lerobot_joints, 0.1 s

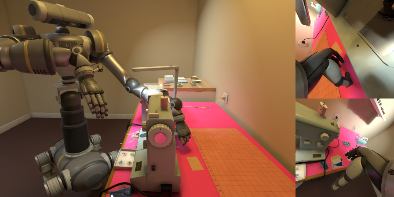R joints 88 34 -87 105 -132 79 -106, 594 -65 1049, 0 0 -100, 100 0 0, 81, tips 13 -10 103, 18 89 104, 3 90 105, -11 90 102, -24 88 86. L joints 43 19 -5 46 32 -57 -53, 657 340 779, -2 25 -97, -82 55 17, 18, tips 14 -18 91, 14 -61 91, 5 -36 62, -8 -34 55, -18 -32 50. Torso joints 287. Camera 1102 -279 1246, -72 63 -29, 66 75 -1
{"right_j1.pos": 87.7, "right_j2.pos": 34.3, "right_j3.pos": -87.0, "right_j4.pos": 105.2, "right_j5.pos": -131.8, "right_j6.pos": 78.9, "right_j7.pos": -105.8, "right_grip.pos": 100, "right_thumb_x.pos": 12.5, "right_thumb_y.pos": -10.4, "right_thumb_z.pos": 103.3, "right_index_x.pos": 17.8, "right_index_y.pos": 89.0, "right_index_z.pos": 104.3, "right_middle_x.pos": 3.3, "right_middle_y.pos": 89.6, "right_middle_z.pos": 105.3, "right_ring_x.pos": -10.6, "right_ring_y.pos": 89.9, "right_ring_z.pos": 102.2, "right_little_x.pos": -23.7, "right_little_y.pos": 87.8, "right_little_z.pos": 85.8, "left_j1.pos": 42.6, "left_j2.pos": 18.8, "left_j3.pos": -5.1, "left_j4.pos": 45.7, "left_j5.pos": 32.4, "left_j6.pos": -57.3, "left_j7.pos": -53.3, "left_grip.pos": 22, "left_thumb_x.pos": 13.7, "left_thumb_y.pos": -17.8, "left_thumb_z.pos": 90.6, "left_index_x.pos": 13.8, "left_index_y.pos": -60.5, "left_index_z.pos": 91.5, "left_middle_x.pos": 5.3, "left_middle_y.pos": -36.3, "left_middle_z.pos": 62.0, "left_ring_x.pos": -8.5, "left_ring_y.pos": -34.2, "left_ring_z.pos": 55.5, "left_little_x.pos": -17.6, "left_little_y.pos": -32.5, "left_little_z.pos": 49.8, "t1.pos": 287.4}

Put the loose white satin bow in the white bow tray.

{"right_j1.pos": 87.7, "right_j2.pos": 34.3, "right_j3.pos": -87.0, "right_j4.pos": 105.2, "right_j5.pos": -131.8, "right_j6.pos": 78.9, "right_j7.pos": -105.8, "right_grip.pos": 100, "right_thumb_x.pos": 12.5, "right_thumb_y.pos": -10.3, "right_thumb_z.pos": 103.3, "right_index_x.pos": 17.8, "right_index_y.pos": 89.0, "right_index_z.pos": 104.3, "right_middle_x.pos": 3.3, "right_middle_y.pos": 89.6, "right_middle_z.pos": 105.3, "right_ring_x.pos": -10.6, "right_ring_y.pos": 89.9, "right_ring_z.pos": 102.2, "right_little_x.pos": -23.7, "right_little_y.pos": 87.8, "right_little_z.pos": 85.8, "left_j1.pos": 41.5, "left_j2.pos": 18.0, "left_j3.pos": -2.1, "left_j4.pos": 43.8, "left_j5.pos": 37.6, "left_j6.pos": -58.1, "left_j7.pos": -54.1, "left_grip.pos": 22, "left_thumb_x.pos": 14.2, "left_thumb_y.pos": -18.1, "left_thumb_z.pos": 91.2, "left_index_x.pos": 13.3, "left_index_y.pos": -59.8, "left_index_z.pos": 91.4, "left_middle_x.pos": 5.3, "left_middle_y.pos": -36.4, "left_middle_z.pos": 62.6, "left_ring_x.pos": -8.5, "left_ring_y.pos": -34.3, "left_ring_z.pos": 55.6, "left_little_x.pos": -18.0, "left_little_y.pos": -32.3, "left_little_z.pos": 49.2, "t1.pos": 287.4}
